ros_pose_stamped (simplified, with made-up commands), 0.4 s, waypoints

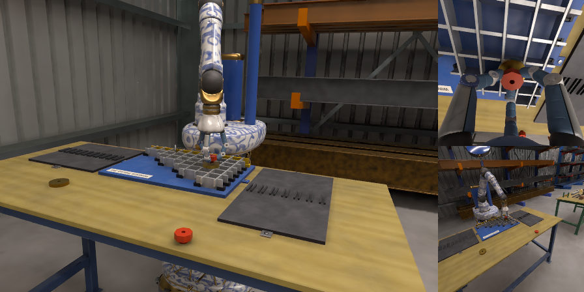R 392 148 929, 0 0 -100, 39 92 0, 30, tips 0 -22 146, 23 11 146, -19 11 146. Base. Camera 1303 543 1207, -90 -36 -23, -38 93 3
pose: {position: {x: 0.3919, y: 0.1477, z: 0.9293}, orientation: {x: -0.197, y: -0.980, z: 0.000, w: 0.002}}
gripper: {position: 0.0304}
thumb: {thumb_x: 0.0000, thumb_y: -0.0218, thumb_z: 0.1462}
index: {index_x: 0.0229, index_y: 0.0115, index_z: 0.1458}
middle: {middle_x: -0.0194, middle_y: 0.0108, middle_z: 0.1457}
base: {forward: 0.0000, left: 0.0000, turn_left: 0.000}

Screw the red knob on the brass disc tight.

pose: {position: {x: 0.3919, y: 0.1506, z: 0.9310}, orientation: {x: -0.600, y: -0.800, z: 0.000, w: 0.003}}
gripper: {position: 0.0156}
thumb: {thumb_x: 0.0000, thumb_y: 0.0094, thumb_z: 0.1273}
index: {index_x: -0.0155, index_y: -0.0082, index_z: 0.1179}
middle: {middle_x: 0.0158, middle_y: -0.0092, middle_z: 0.1188}
base: {forward: 0.0000, left: 0.0001, turn_left: 0.000}
